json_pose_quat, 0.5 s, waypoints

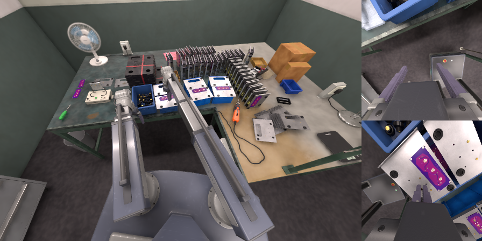R 693 168 935, 0 0 -100, 91 -41 0, 5. L 457 361 935, 0 0 -100, 0 -100 0, 80. Camera 32 9 1623, 56 6 -83, 11 -99 0
{"right": {"position": [0.693, 0.168, 0.935], "rotation": [0.001, 0.841, 0.542, -0.002], "gripper": 0.005}, "left": {"position": [0.457, 0.361, 0.935], "rotation": [0.000, 1.000, 0.000, -0.001], "gripper": 0.080}}

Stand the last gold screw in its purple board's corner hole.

{"right": {"position": [0.760, 0.156, 0.935], "gripper": 0.000}}
